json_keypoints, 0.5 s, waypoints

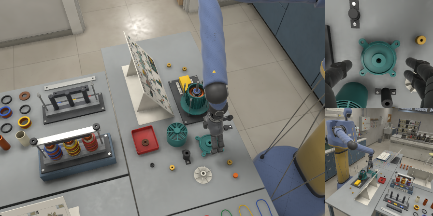R 631 -117 76, -1 2 -100, 1 100 2, 116, tips 0 -70 177, 15 68 178, -15 68 178. Base. Camera 1033 484 1357, -15 -54 -83, -96 27 0
{"arm": {"points": [631.7, -118.8, 195.8, 630.2, -184.7, 74.6, 631.7, -48.8, 76.9], "thumb": [0.0, -70.1, 176.5], "index": [15.2, 68.2, 178.3], "middle": [-15.2, 68.5, 177.9]}, "base": [0.0, 0.0, 0.000]}

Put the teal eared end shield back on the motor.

{"arm": {"points": [631.0, -118.7, 142.4, 630.2, -184.9, 21.5, 630.6, -49.3, 23.3], "thumb": [0.0, -70.3, 176.5], "index": [15.2, 68.2, 178.2], "middle": [-15.2, 68.1, 177.9]}}
